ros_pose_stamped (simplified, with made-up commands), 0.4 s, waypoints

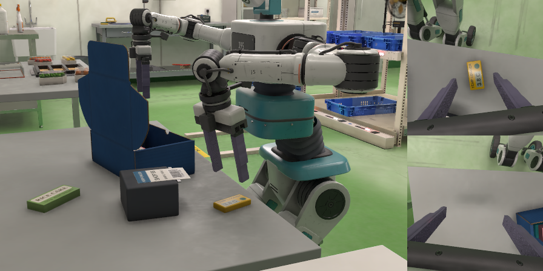R 400 -330 170, 0 0 -100, 0 100 0, 128. L 301 366 93, -22 -10 -97, -39 92 -1, 82. Base. Camera 648 1412 473, -25 -93 -26, -97 26 0
right_pose: {position: {x: 0.3996, y: -0.3296, z: 0.1695}, orientation: {x: 0.000, y: -1.000, z: 0.000, w: 0.000}}
right_gripper: {position: 0.1280}
left_pose: {position: {x: 0.3007, y: 0.3664, z: 0.0934}, orientation: {x: 0.200, y: -0.972, z: 0.028, w: 0.121}}
left_gripper: {position: 0.0818}
base: {forward: 0.0000, left: 0.0000, turn_left: 0.000}

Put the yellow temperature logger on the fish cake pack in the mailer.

right_pose: {position: {x: 0.3995, y: -0.3294, z: 0.1697}, orientation: {x: 0.000, y: -1.000, z: 0.000, w: 0.000}}
left_pose: {position: {x: 0.2949, y: 0.3637, z: 0.0190}, orientation: {x: 0.200, y: -0.972, z: 0.023, w: 0.121}}
left_gripper: {position: 0.0618}
